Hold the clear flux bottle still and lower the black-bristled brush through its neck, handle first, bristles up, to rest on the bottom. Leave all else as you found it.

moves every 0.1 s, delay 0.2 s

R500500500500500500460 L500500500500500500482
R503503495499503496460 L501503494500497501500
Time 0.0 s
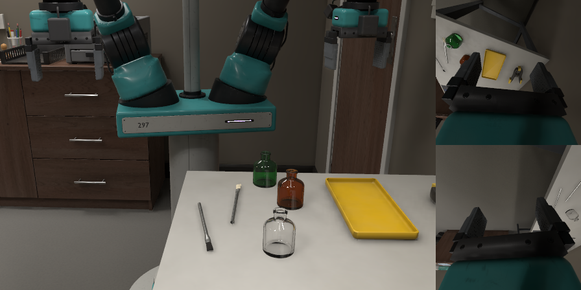C519 R437538446500600501599500516094 L572537481500600500599500517094

R508507487498508490460 L502506485499493504500
R514512479496514483460 L502510474499488507500
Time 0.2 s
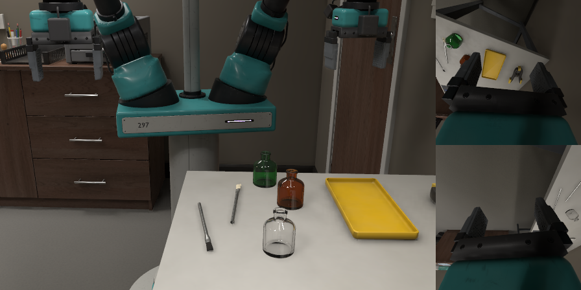C519 R437538446500600501599500516090 L572537481500600500599500517093

R519514474495520477461 L501513465498484509500
R522513473495523474500 L498515461498481511500
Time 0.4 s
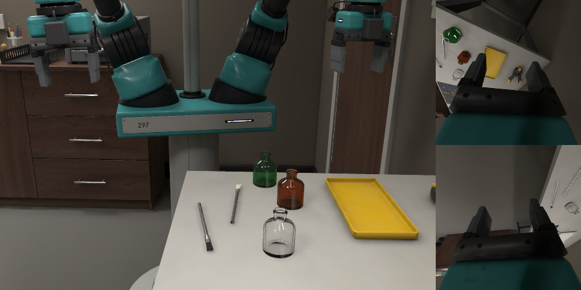C519 R440540442510599498599490508068 L573539476496600499597504524076

R524512474495525474500 L495514462498479513500
R525511475495527474500 L492514463498479515500
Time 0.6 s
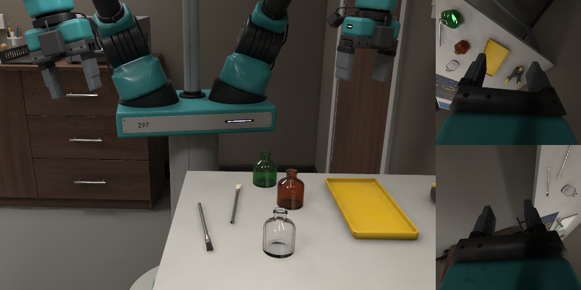C519 R444543436527596491596472493050 L573542468489599496592511537076

R525511477496528475500 L491513464498479515500
R525510478498530476500 L489513465499479516500
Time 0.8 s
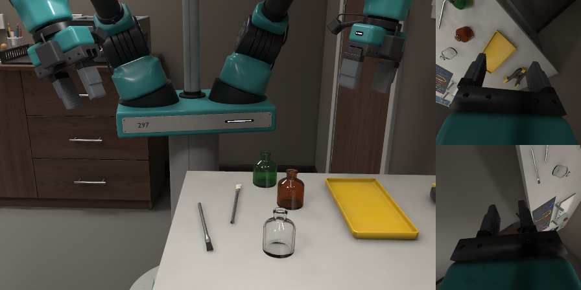C519 R450546430542589481586454476033 L572545459479598493583521551076

R525511478499532477500 L487513465500479517500
R525510479500533479500 L486512466500479517500
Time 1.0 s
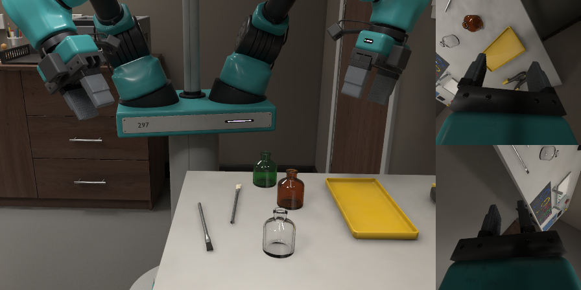C519 R455548426552579469569439460033 L570548452470595487571531563076

R524511480502533480500 L485512468501479517500
R524512482504534482500 L484512469501480518500
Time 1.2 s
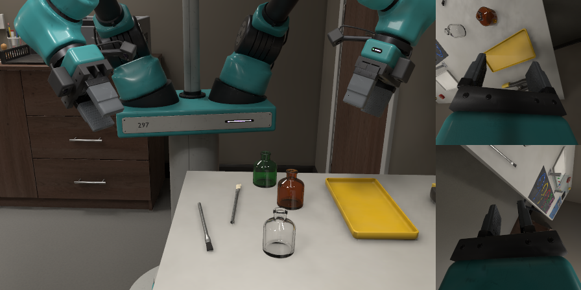C519 R461551421555571455546430446033 L567551444460590482556539573076

R524513483505535484500 L483512469502480519500
R522511486506532487500 L485510474502483518500
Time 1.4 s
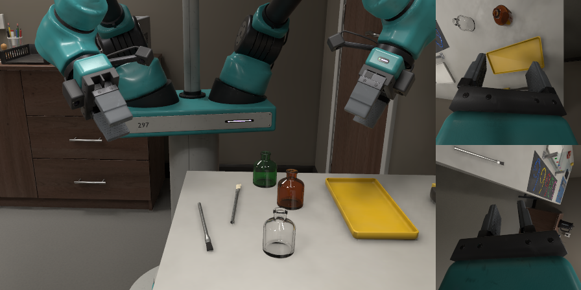C519 R466553416552564443521426436033 L563553437452585476538544581076

R517509489506526490500 L487509479502487515500
R515507491506522492500 L488507482502488513500
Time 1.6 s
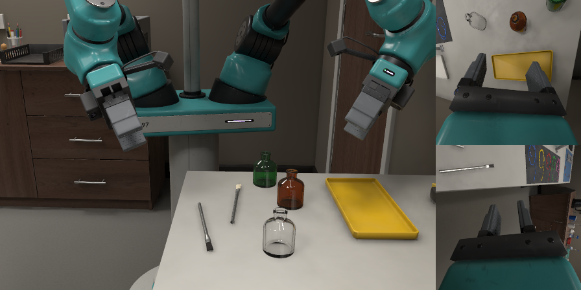C519 R471556413542561434495428431033 L560556430445578470519547586076

R514509491507522493500 L487507482502488513500
R517512491510525492500 L486509480503487515500
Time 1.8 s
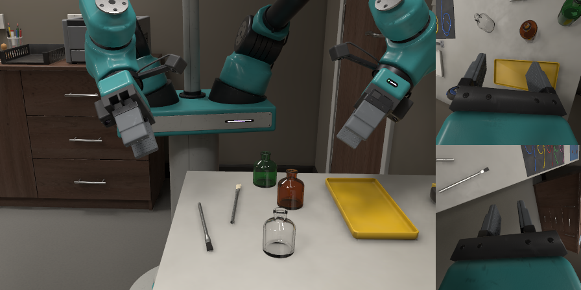C519 R475558411534562429478432430033 L557558426440572466506547588076

R520513491511528490500 L484511478504486517500
R521514492513530490500 L482513476505485519500
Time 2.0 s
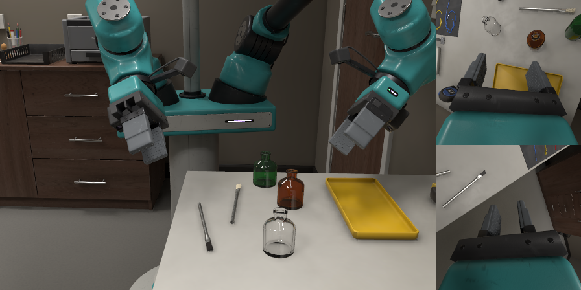C519 R477560409524565428462438431033 L554559422436566461493545589076

R521516493516531489500 L480514476506485520500
R521518494518531488500 L479516476507485521500
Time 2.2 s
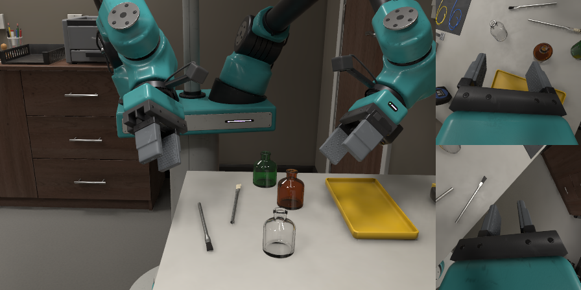C519 R482563407513570430442448437033 L550562417432559456477540589076

R521519496519530487500 L479517477507486521500
R522521498521528486500 L478520479507487521500
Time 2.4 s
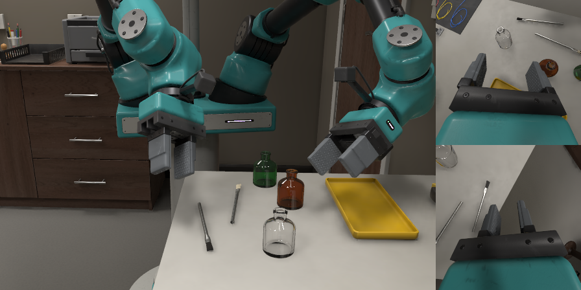C519 R487567406503578438424461447033 L546565411429551451462531587076

R521521500522525485500 L478520481507488519500
R516519501519520487500 L481518485506490515500
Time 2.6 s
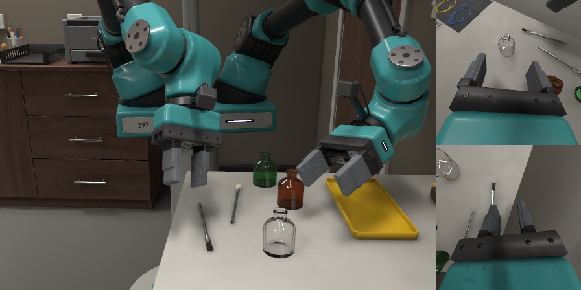C519 R491571405498587450411476462033 L541569406427542446449519584076

R511515501514513490500 L486514491504493511500
R506509501508507494500 L493509496502497506500
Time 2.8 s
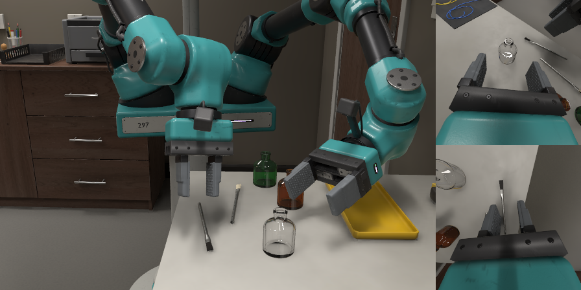C519 R496576405500594465403491476033 L537573402427535442440507580076

hold
hold
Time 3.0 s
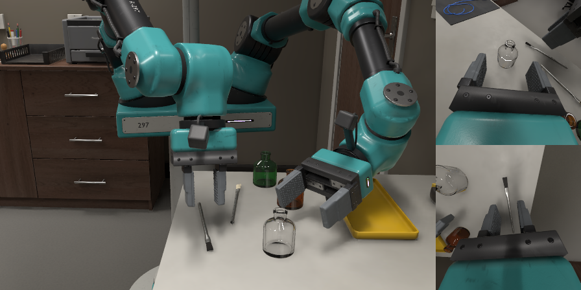C519 R498579405504596474401499484033 L534576400427531439436501577076

L500499500500500500500
hold
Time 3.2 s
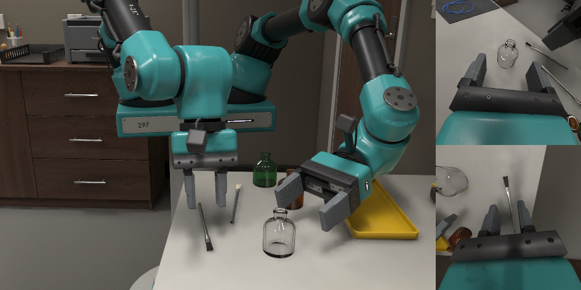C519 R498579406504597475401500485033 L534576400427531439436500577076

R500501500500500500488 L499500499500500500490
R500506500 L494502495
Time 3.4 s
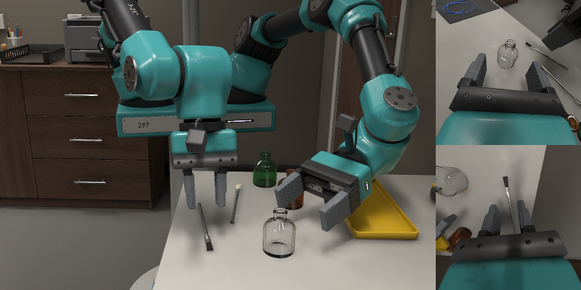C519 R498579406504597475401500485033 L534576400427531439436500577076

R500512500 L488504491
R500516499 L486505489
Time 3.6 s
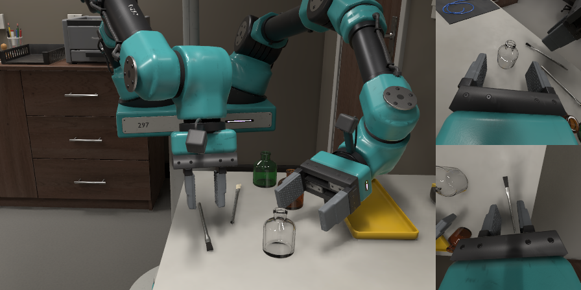C519 R498579406504597475401500485027 L534576400427531439436500577070

R500515500 L487506489
R500515500 L487505489
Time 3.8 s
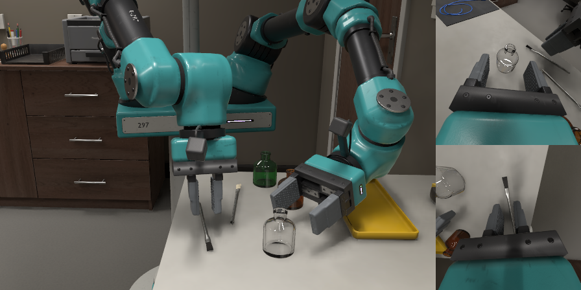C519 R498582406504597475401500485021 L530577397427531439436500577066

R500513500 L488504490
R500510500 L491504493
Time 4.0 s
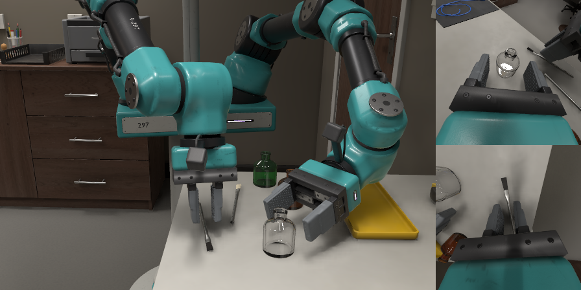C519 R498585405504597475401500485021 L529578396427531439436500577066

R500506500 L495503495
hold
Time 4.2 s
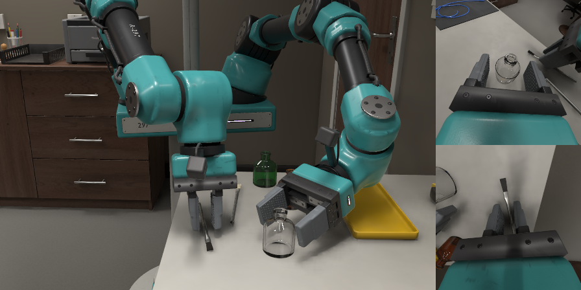C519 R498589405504597475401500485021 L525579393427531440436500577066

R500501500
R500501500500500500478 L500500500500500500472
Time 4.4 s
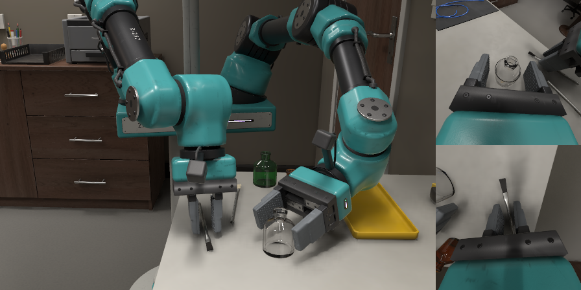C519 R498590405504597475401500485021 L524580392427531439436500577066

hold
hold
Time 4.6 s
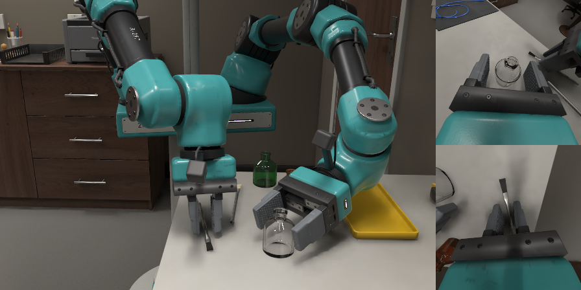C519 R498590405504597475401500485021 L524580392427531439436500577066

hold
hold
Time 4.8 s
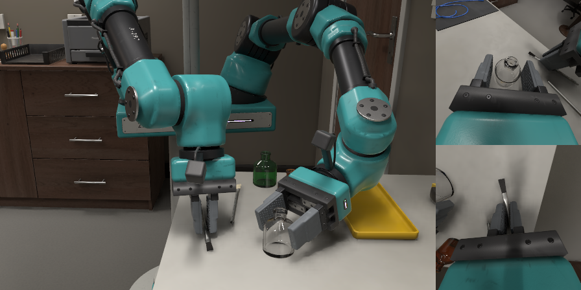C519 R497590405504597475401500485011 L524580392427531440436500577054

hold
hold
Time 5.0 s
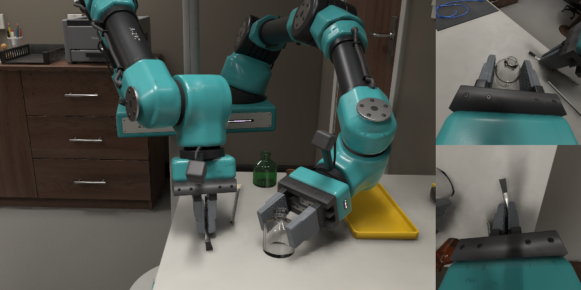C519 R498590405504597475401500485005 L524580392427531439436500577046

L500500500500500500490
hold
hold
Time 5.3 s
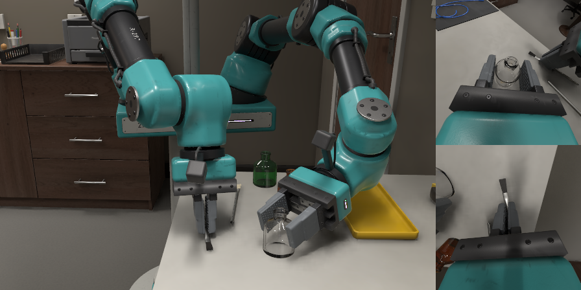C519 R498590405504597475401500485005 L524580392427531439436500577046

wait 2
R501491500498500500500
R502479499495499499500
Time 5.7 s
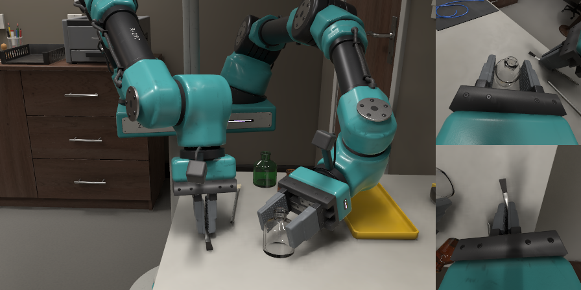C519 R498590405504597475401500485005 L524580392427531439436500577045

R504466495487496496500
R507461493479494493500
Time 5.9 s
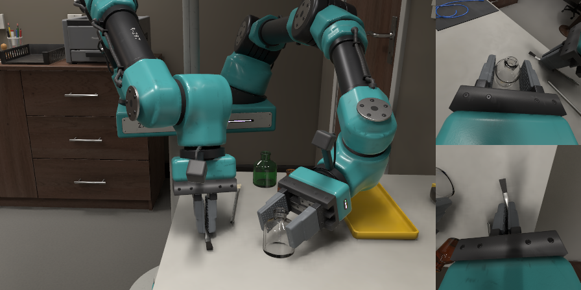C519 R498589406504596474401500485005 L524580392427531440436500577045

R509460492475492491500
R511465492476490489500
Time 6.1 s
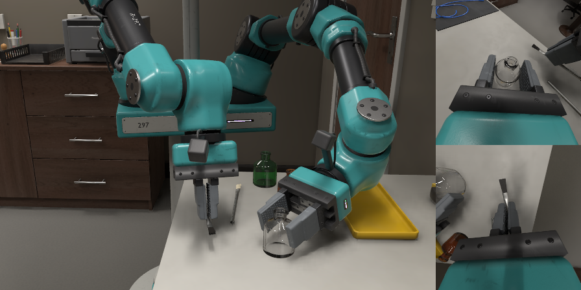C519 R499582405507594466402501482005 L524580392427531440436500577045

R512469492476489487500
R512473492477489486500
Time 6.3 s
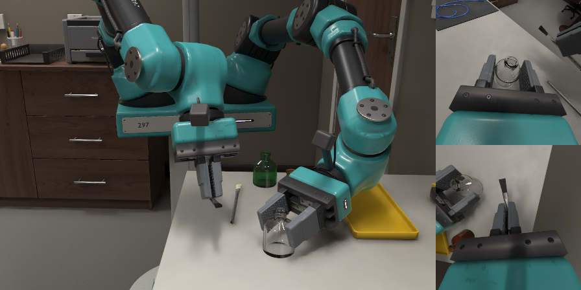C519 R501573403516585450403504476005 L524580392427531440436500577045

R513476493479488485500
R513476493479487483500
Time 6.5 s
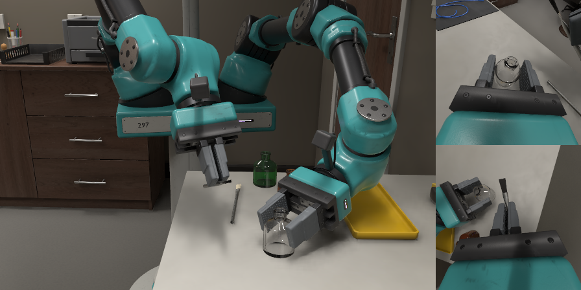C519 R503566401528572437406508467005 L524580392427531440436500577045

R513479494480486483500
R514480495481484483500
